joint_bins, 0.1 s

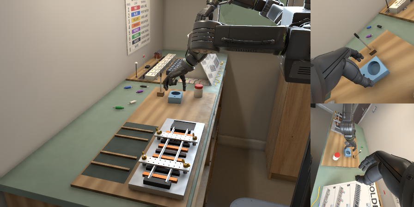R joints 123 81 -104 106 118 -74 -30, 448 -334 304, 0 0 -100, 57 82 0, 21, tips 12 22 104, 18 56 105, 3 56 105, -11 57 102, -23 58 91. L joints 92 3 -113 88 53 -72 104, 535 -71 70, 0 0 -100, -100 -9 0, 68, tips 13 1 105, 20 -80 106, 6 -80 106, -9 -34 55, -18 -33 50. Torso joints 750. Base. Camera 283 1076 514, 27 -87 -41, -96 -29 0

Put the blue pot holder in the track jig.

128 128 128 128 128 128 128 67 128 128 128 128 128 128 128 128 128 128 128 128 128 128 128 128 128 128 128 128 128 128 215 128 128 128 128 128 128 128 128 128 128 128 128 128 128 128 128 128 128 128
